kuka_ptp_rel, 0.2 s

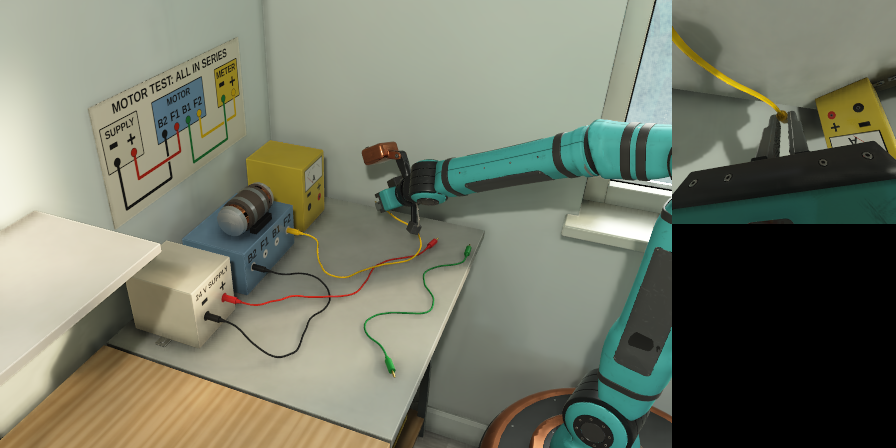R joints 20 -9 127 -51 20 62, 628 -271 76, 59 -50 -63, 65 76 0, 12. Camera 270 1042 854, 29 -80 -52, -94 -34 0

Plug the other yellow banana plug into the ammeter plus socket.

PTP_REL {A1 1.48, A2 0.94, A3 -1.30, A4 15.59, A5 -3.84, A6 -19.50}
GRIP(0.0)
